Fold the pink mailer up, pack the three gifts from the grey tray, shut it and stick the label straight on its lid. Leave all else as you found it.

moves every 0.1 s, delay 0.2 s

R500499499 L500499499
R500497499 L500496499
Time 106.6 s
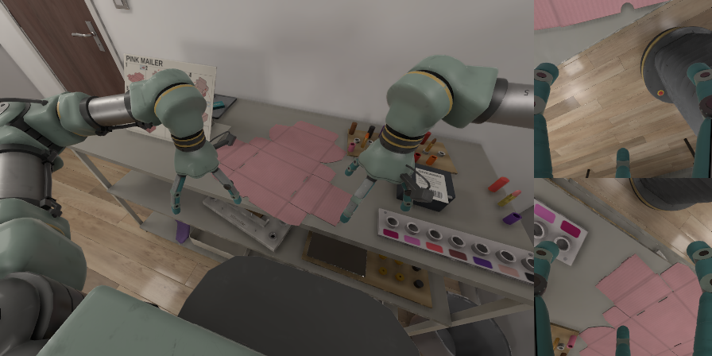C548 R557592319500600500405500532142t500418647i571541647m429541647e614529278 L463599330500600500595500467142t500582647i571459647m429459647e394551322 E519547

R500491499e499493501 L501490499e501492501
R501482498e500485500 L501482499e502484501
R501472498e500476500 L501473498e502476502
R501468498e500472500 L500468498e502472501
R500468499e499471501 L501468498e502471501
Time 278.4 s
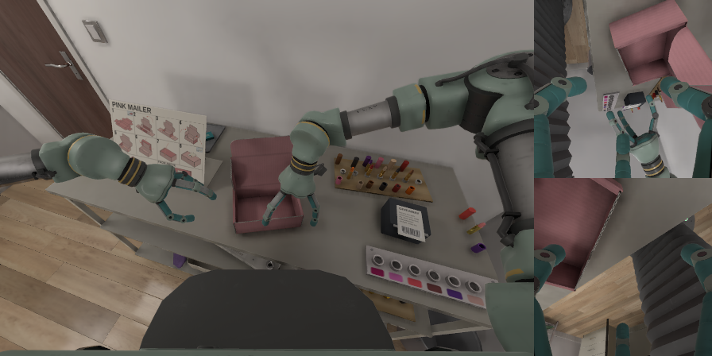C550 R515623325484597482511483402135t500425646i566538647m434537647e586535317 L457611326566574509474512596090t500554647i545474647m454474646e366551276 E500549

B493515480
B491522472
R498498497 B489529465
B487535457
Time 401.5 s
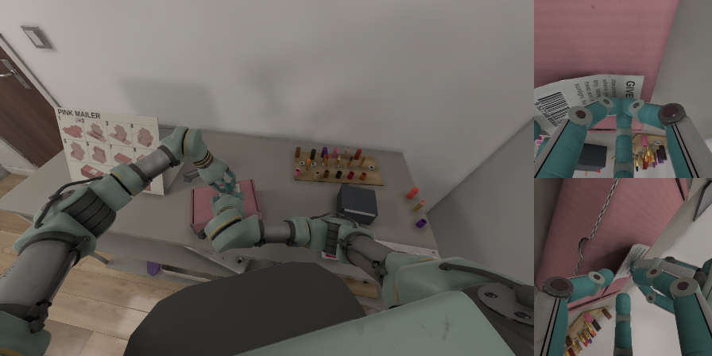C549 R471637343484564575486423563026t500479646i518511647m482511647e546621305 L467644364534594508436517575000t500506645i504496646m493498647e411585298 E487549

hold
hold
hold
R501499498
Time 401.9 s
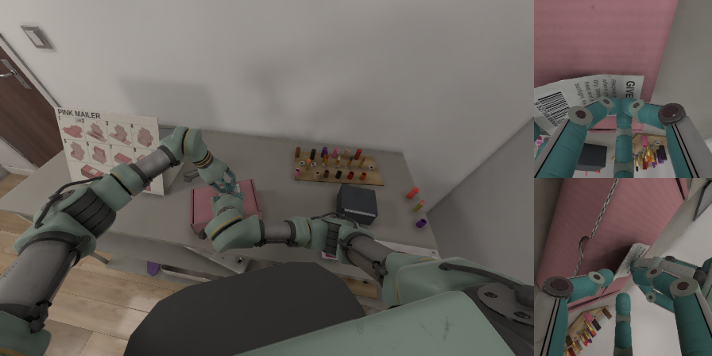C549 R471637342484564575486423563026t500479646i518511647m482511647e546621305 L467644364534594508436517575000t500506645i504496646m493498647e411585298 E487549

R501499497
R501499496
R501499496
R501499496e501498503
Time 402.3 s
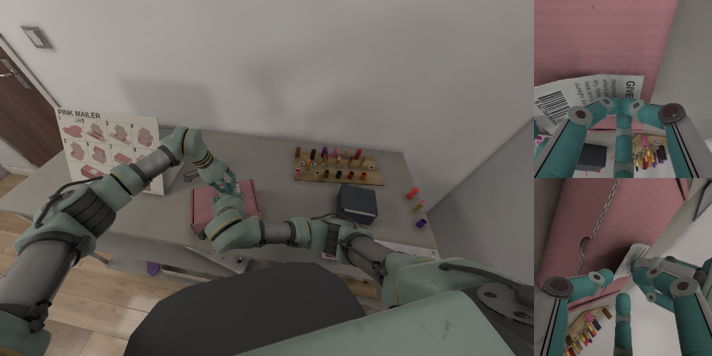C549 R471637342484564575486423563026t500479646i518511647m482511647e546621304 L467644364534594508436517575000t500506645i504496646m493498647e411585298 E487549

R502498495e501499502
R502497494
R503497493
R502497493
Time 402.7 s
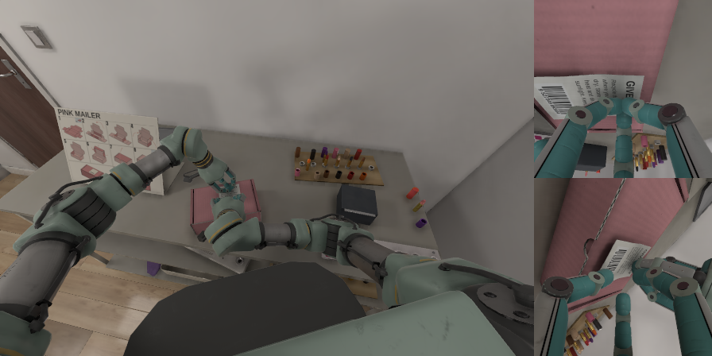C549 R471637341484564575486423563026t500479646i518511647m482511647e546622304 L467644364534594508436517575000t500506645i504496646m493498647e411585298 E487549

R502497495
hold
hold
hold
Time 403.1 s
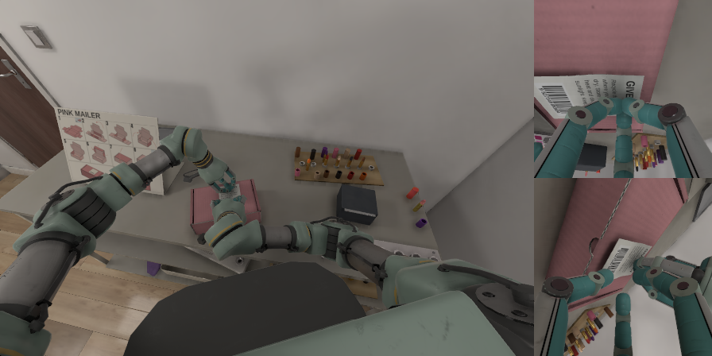C549 R472636339484564575486423563026t500479646i518511647m482511647e546623303 L467644364534594508436517575000t500506645i504496646m493498647e411585298 E487549

R518490499499500500500t500495501i504502500m496502500 Lt500482490i476516481m527514480
R535482499497500500500t500488501i511506500m490506500e523504497 L501504497t500473482i466521467m536519466
R551476502496500499500t500488500e534504496 L501495497t500471479i464523462m539521461
R555477506495500499500i507504500m493504500e538500499 L502486496i464523461m539521460
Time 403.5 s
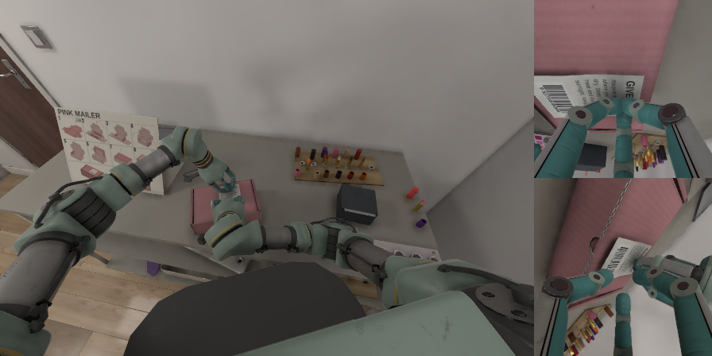C549 R472636338484564575486424563027t500479646i519511647m481511647e547623302 L467644364534594508436517575000t500506645i504496646m493498647e411585298 E487549

R555481512495500499500e542494504 L504480489t500472478
R554484516495500499500e546488508 L505481482
R554486519495500498500e549482511 L505493475
R552486520495500498500e550478512 L505504475
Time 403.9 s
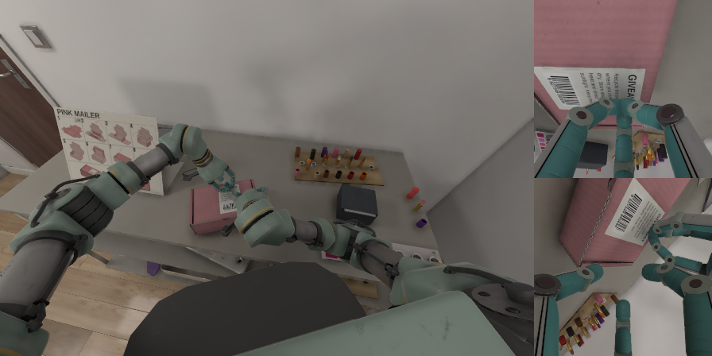C550 R490629340484569571485427567049t500467646i528516647m472516647e559624300 L467641362534594507436517575000t500505645i503496646m493498647e410584298 E487549

R545488517496501499500e544478509 L504515481
R534490513497501499500 L502520490
R520494507 L501517496t500474481i466522465m537519464
R509496503499500499500 Lt500480486i472518474m531516473
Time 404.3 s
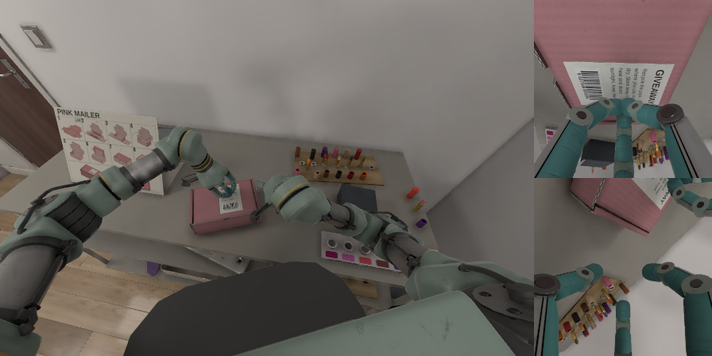C550 R508624347485573567484432571050t500467646i528516647m472516647e576618304 L468641355533594508436517575000t500505645i503496646m493498647e405585295 E487549

Lt500479485i471519472m532516471
Lt500473478i465523461m538520460
hold
L500501499t500472479i465524461m539521460
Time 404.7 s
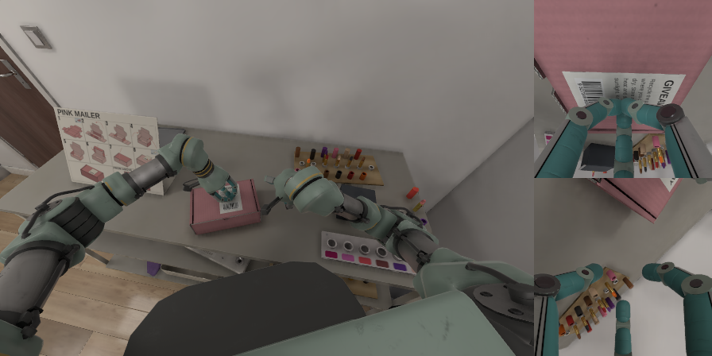C549 R513623349486574565484433573050t500467646i528516647m472517647e581615305 L469644354534594508436517575000t500505645i503495646m493498647e405588294 E487549

L500493499
L501484497
L502479489
L504481480t500475481i467522466m537519465
L506492473t500472478i465524461m539521460
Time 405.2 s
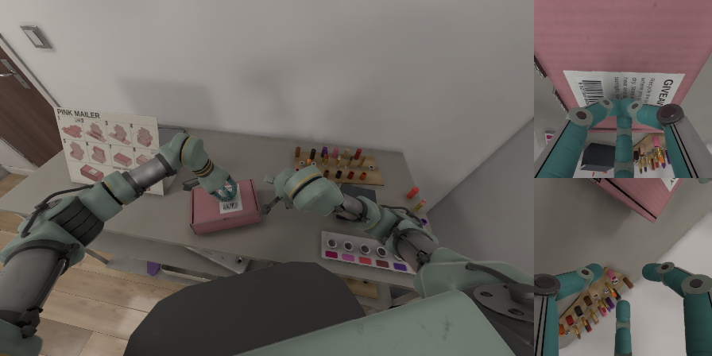C550 R513623349486574565484433573050t500467646i528516647m472517647e581615304 L469643354534594507436517575000t500504644i503495646m493498647e405587294 E487549

L506504472t500472479
L504516479
L502521489
L500516497
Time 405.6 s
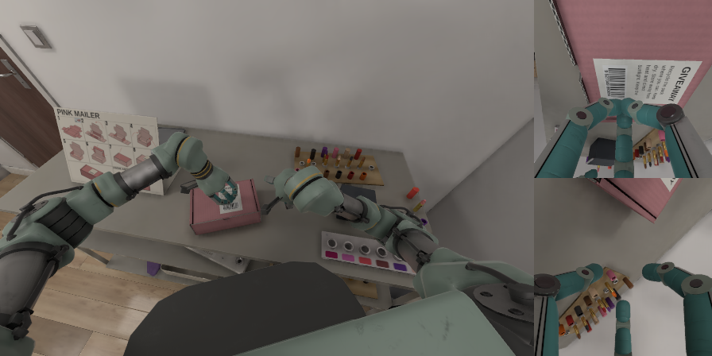C550 R513623348486574565484433573050t500467646i528516647m472517647e581615304 L470639347533594508436517575000t500505644i503495646m493498647e401586292 E487549

L500508499t500477483i469521469m534517468
Lt500483488i475517478m528514477
Lt500475480i467522464m537519463
Lt500473479i465523461m539520460
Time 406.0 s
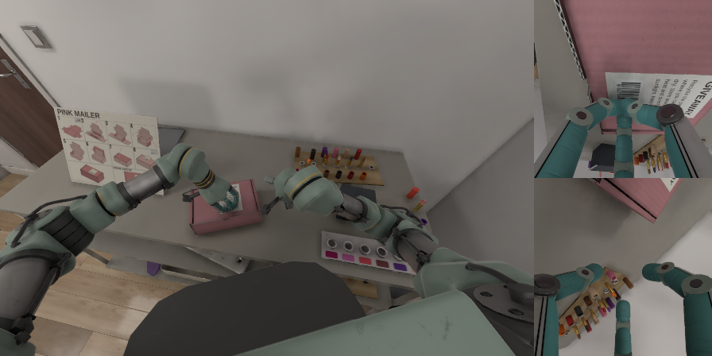C549 R513623349486574565484433573050t500467646i528516647m472517647e581615305 L471645344534594507436517575000t500504644i502495646m493498647e401590290 E487549

L500500499
L500491499
L497480498t500473480i466524462m539520461
L485467495t500485488i477517476m528514475
L469461491t500509499i503502495m501499494
L454464485t500524502i524490501m481487500
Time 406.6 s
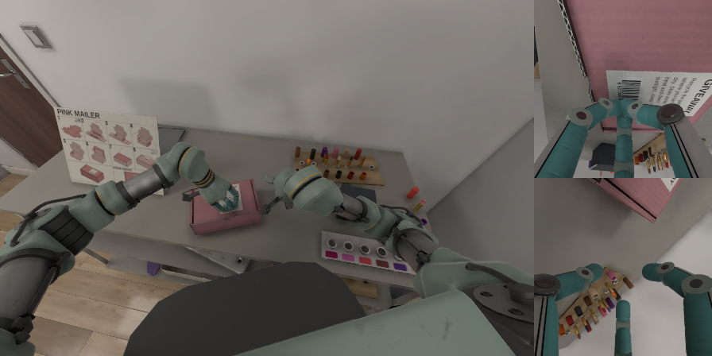C550 R513623349486574565484433573050t500467646i528516647m472517647e581615304 L471643344534594507436517575000t500504644i502495646m493498647e401589290 E487549

L446470481t500523503i525487502m479485501
L443477478t500520503
L442480478
L442482478i504498500
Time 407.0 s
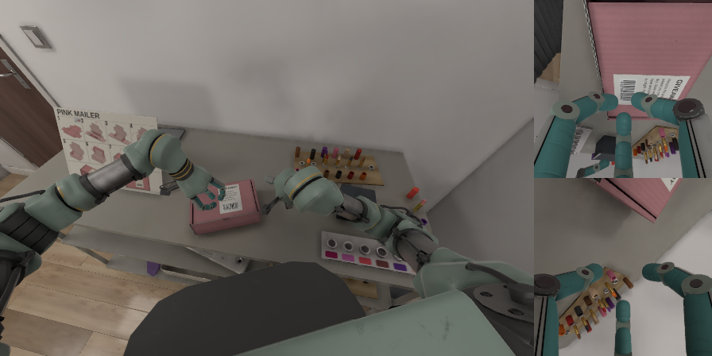C550 R513623348486574565484433573050t500467646i528516647m472517647e581615304 L458631340533594508436517575028t500524646i518489646m481490646e389581285 E487549

L444483478
L452485481
L463488485
L479493491
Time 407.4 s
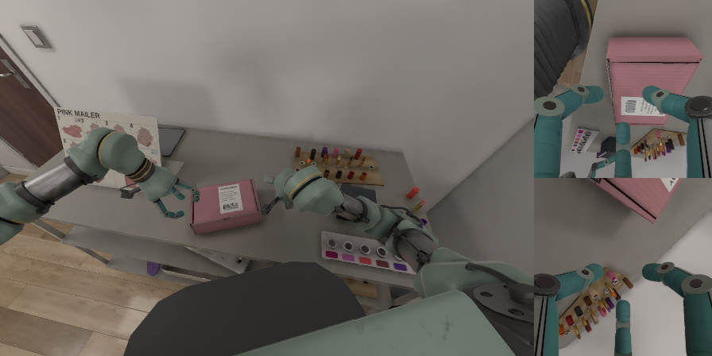C550 R513623349486574565484433573050t500467646i528516647m472517647e581615304 L438625333534594508436517575049t500533647i528483647m472484647e376576273 E487549

hold
hold
hold
hold
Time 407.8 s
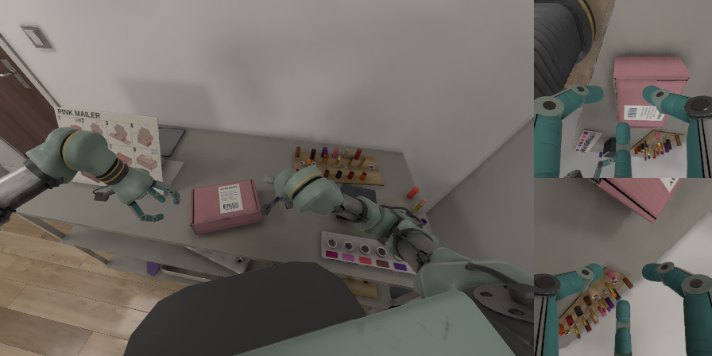C549 R513623349486574565484433573050t500467646i528516647m472517647e581615305 L428622330534594507436517575050t500533647i528483647m472484647e370573266 E487549

hold
hold
hold
hold
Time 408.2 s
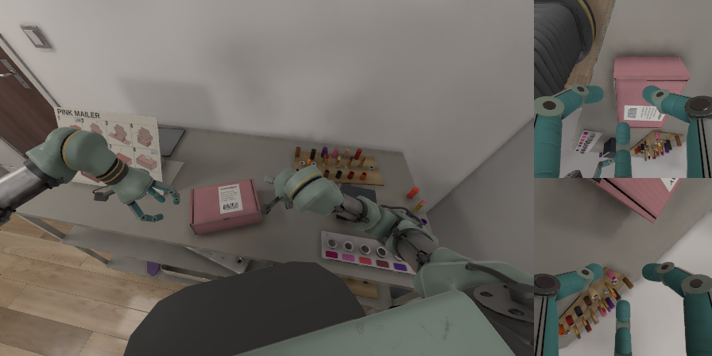C550 R513623349486574565484433573050t500467646i528516647m472517647e581615304 L428622330534594507436517575050t500533647i528483647m472484647e370573266 E487549

hold
hold
hold
hold
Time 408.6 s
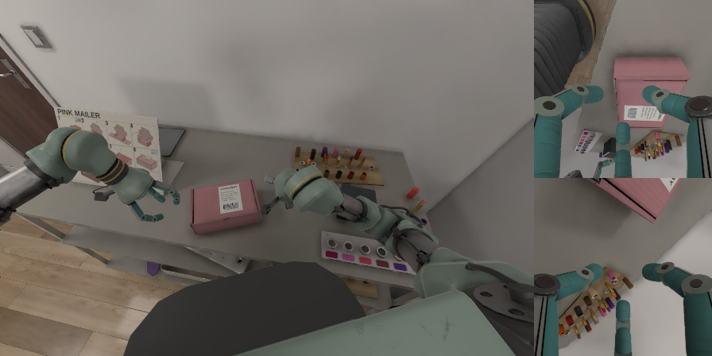C549 R513623349486574565484433573050t500467646i528516647m472517647e581615305 L428622330534594507436517575050t500533647i528483647m472484647e370573266 E487549

hold
hold
hold
hold
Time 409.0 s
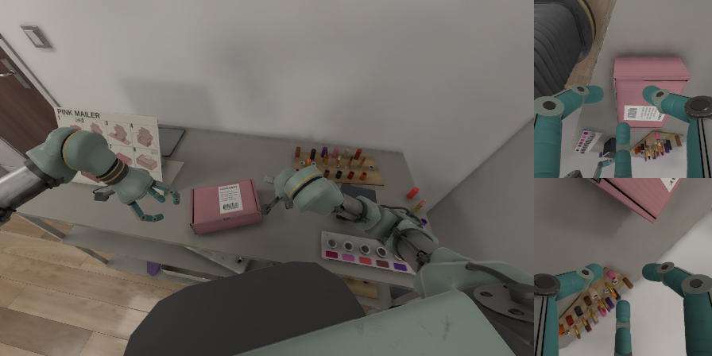C549 R513623349486574565484433573050t500467646i528516647m472517647e581615305 L428622330534594507436517575050t500533647i528483647m472484647e370573266 E487549

done
